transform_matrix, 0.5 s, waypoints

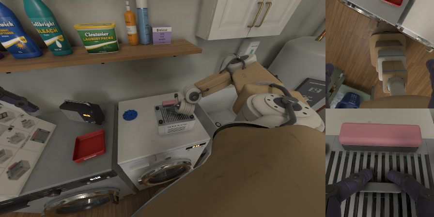R 398 -484 124, 58 -37 -73, -54 -84 -1, 20, tips 0 -19 146, 0 18 147. L 399 95 486, 0 0 -100, 0 -100 0, 126, tips 0 75 146, 0 -74 147. Base. Head -45 44. Camera 77 -62 646, 51 -51 -70, -71 -71 0
right matrix: 0.605 -0.544 0.581 0.398 -0.402 -0.839 -0.366 -0.484 0.687 -0.012 -0.727 0.124; gripper: 0.020; thumb: 0.000 -0.019 0.146; index: 0.000 0.018 0.147
left matrix: 1.000 0.000 -0.003 0.399 0.000 -1.000 0.002 0.095 -0.003 -0.002 -1.000 0.486; gripper: 0.126; thumb: 0.000 0.075 0.146; index: 0.000 -0.074 0.147
base: 0.000 0.000 0.000
head: -0.784 0.769

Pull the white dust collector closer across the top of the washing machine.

right matrix: 0.631 -0.527 0.569 0.392 -0.392 -0.850 -0.352 -0.481 0.669 -0.001 -0.743 0.120; gripper: 0.021; index: 0.000 0.020 0.147
left matrix: 1.000 0.000 -0.001 0.398 0.000 -1.000 0.001 0.095 -0.001 -0.001 -1.000 0.486
